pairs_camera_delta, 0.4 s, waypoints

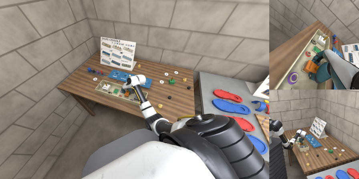R -67 32 815, 0 61 79, -94 -27 20, 31, tips 15 23 124, 23 70 125, 6 69 125, -10 43 56, -22 42 51. Base. Head -25 52. Camera 704, 0 -61 -79

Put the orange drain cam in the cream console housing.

position x=+1 y=-1 z=-1 grip=+8 thumb thumb_x=+0 thumb_y=-4 thumb_z=+0 index index_x=+0 index_y=+4 index_z=+0 middle middle_x=+0 middle_y=+4 middle_z=+0 ring ring_x=+0 ring_y=-1 ring_z=+0 little little_x=+1 little_y=+0 little_z=+0 | base forward=+0 left=+0 turn_left=+0.0 | head pan=+0.1 tilt=-0.1
